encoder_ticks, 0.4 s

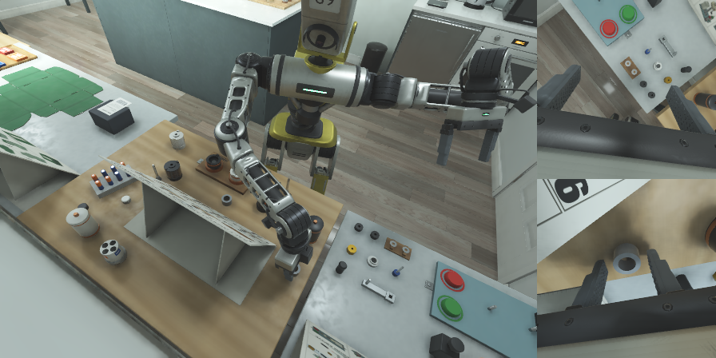R joints 81 0 -85 47 84 -78 -24, 571 23 27, 6 16 -98, -94 34 0, 52. L joints 134 85 -89 127 -85 109 -121, 337 373 303, 45 16 -88, 34 -94 0, 110. Torso joints 380. Base. Camera 863 -47 704, -66 -6 -75, -17 98 7
2968,2052,1086,2578,3001,1155,1772,52,3575,3014,1032,3492,1079,3294,674,110,380,0,0,2048

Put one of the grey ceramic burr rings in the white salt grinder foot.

2968,2052,1086,2578,3000,1155,1770,25,3575,3014,1032,3492,1079,3294,674,110,380,0,0,2048
